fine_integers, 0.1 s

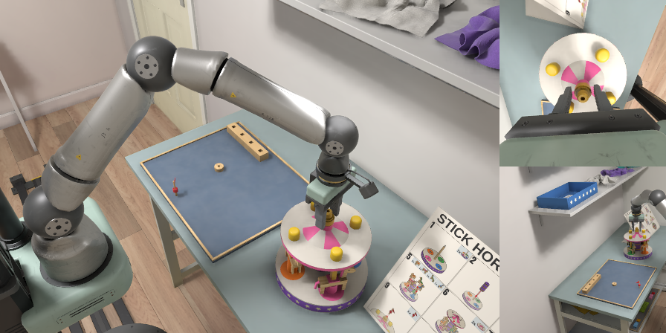R 532 -306 989, 0 0 -100, -98 -21 0, 42. Camera 55 -749 1708, 40 63 -67, 83 -56 -3
53236,-30647,98893,24450,-19725,94,4169

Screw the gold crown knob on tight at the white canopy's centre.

53205,-30647,98956,28372,-13533,95,4169
